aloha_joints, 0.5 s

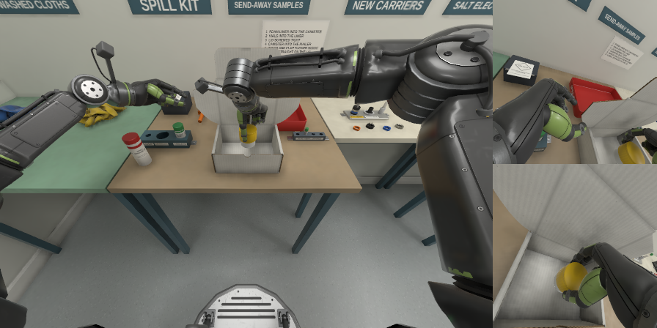R joints 116 9 -110 84 80 -77 92, 563 -2 933, 0 0 -100, 96 -28 0, 48, tips 13 14 124, 24 76 125, 5 77 125, -10 43 56, -22 41 51. L joints 80 56 -67 84 106 -39 48, 629 206 1012, 13 -88 -46, -99 -15 0, 24, tips 15 -20 125, 15 -74 125, 6 -43 74, -10 -41 66, -22 -39 60. Torso joints 288. Base. Head 0 46. Camera 104 2 1258, 69 0 -72, 0 -100 0
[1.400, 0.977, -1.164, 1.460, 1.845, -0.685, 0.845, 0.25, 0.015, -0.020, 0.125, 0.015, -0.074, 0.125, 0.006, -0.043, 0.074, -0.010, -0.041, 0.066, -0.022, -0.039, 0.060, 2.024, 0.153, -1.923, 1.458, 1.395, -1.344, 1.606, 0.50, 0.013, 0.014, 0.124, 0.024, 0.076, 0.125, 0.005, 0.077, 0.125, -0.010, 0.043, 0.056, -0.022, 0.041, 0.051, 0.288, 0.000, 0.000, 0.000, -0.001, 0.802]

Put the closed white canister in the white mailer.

[1.406, 0.961, -1.167, 1.439, 1.835, -0.688, 0.846, 0.25, 0.015, -0.019, 0.125, 0.016, -0.074, 0.125, 0.006, -0.044, 0.074, -0.010, -0.041, 0.066, -0.021, -0.039, 0.060, 1.944, 0.141, -1.988, 1.493, 1.309, -1.280, 1.702, 0.34, 0.019, 0.068, 0.103, 0.021, 0.047, 0.116, 0.006, 0.049, 0.114, -0.011, 0.042, 0.056, -0.021, 0.041, 0.051, 0.289, 0.000, 0.000, 0.000, -0.003, 0.803]
